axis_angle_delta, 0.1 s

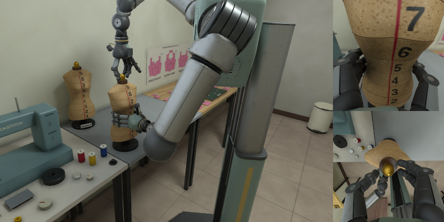R 445 -185 386, -1 0 -100, -47 -88 1, 42, tips 0 -31 145, 23 28 146, 0 29 147, -23 98 133. L 442 -180 186, 74 -67 -4, -67 -74 0, 100, tips 0 62 146, 23 -60 147, 0 -55 148, -23 -60 147. Base. Camera 183 822 674, 4 -91 -41, -100 -7 5

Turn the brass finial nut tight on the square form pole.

right position: -0.1 -0.2 0.0; rotation: 0.00 0.00 1.00 20.4; thumb: 0.0 0.0 0.0; index: 0.0 0.0 0.0; middle: 0.0 0.0 0.0; ring: 0.0 0.5 -0.5
left position: 0.0 0.0 0.0; gripper: 8.5; thumb: 0.0 -3.6 -0.1; index: 0.0 2.0 0.1; middle: 0.0 1.4 0.1; ring: 0.0 2.0 0.1
base: 0.0 0.0 0.0
